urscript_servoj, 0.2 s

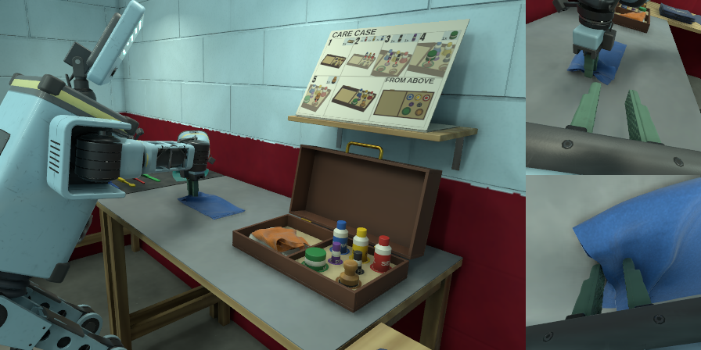R joints 112 -12 -88 52 -100 91 65, 551 96 14, -1 -5 -100, -3 -100 5, 24. L joints 108 78 -94 101 -15 57 -98, 477 281 123, 12 -95 -28, -99 -12 -1, 31. Torso joints 354. Base. Camera -248 -1131 477, 67 70 -25, 72 -69 3
servoj([1.9545, -0.2046, -1.5314, 0.9056, -1.7495, 1.5853, 1.1412]) # right
rq_move(200) # right
servoj([1.8935, 1.3623, -1.6337, 1.7628, -0.2702, 0.9906, -1.7128]) # left
rq_move(183) # left
set_torso([0.354])
set_base([0.000, 0.000, 0.0000])

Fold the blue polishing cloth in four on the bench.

servoj([1.9554, -0.1998, -1.5383, 0.9161, -1.7542, 1.5890, 1.1480]) # right
rq_move(210) # right
servoj([1.8939, 1.3619, -1.6337, 1.7620, -0.2704, 0.9911, -1.7119]) # left
